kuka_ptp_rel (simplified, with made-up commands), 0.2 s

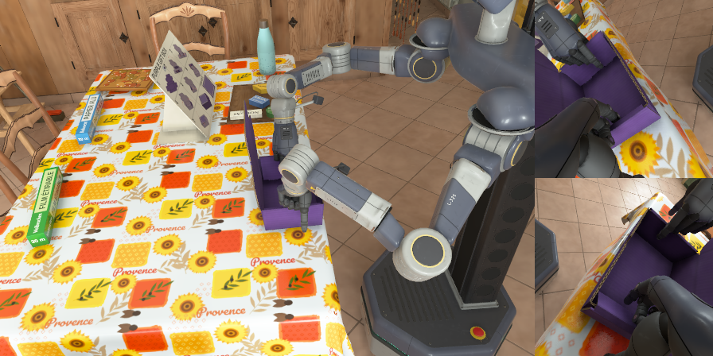R joints 33 82 -83 80 97 -79 -45, 495 -101 808, 1 -25 -97, 0 97 -25, 50, tips 15 2 124, 15 91 125, 5 43 78, -10 39 68, -21 39 60. L joints 41 70 -67 85 85 -91 -48, 489 156 821, 1 19 -98, -7 98 19, 49, tips 15 -3 124, 15 -90 125, 6 -43 75, -10 -40 66, -21 -39 59. Torso joints 429. Base. Camera 536 952 1593, 3 -78 -62, -100 3 -8

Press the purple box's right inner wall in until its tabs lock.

R: PTP_REL {A1 0.40, A2 1.64, A3 1.64, A4 0.14, A5 1.29, A6 -1.98, A7 0.24}
R: GRIP(49.3)
L: PTP_REL {A1 0.02, A2 0.05, A3 0.06, A4 -0.06, A5 0.08, A6 -0.06, A7 -0.06}
L: GRIP(49.6)
SET_base({forward 0.0, left -0.1, turn_left -0.05})
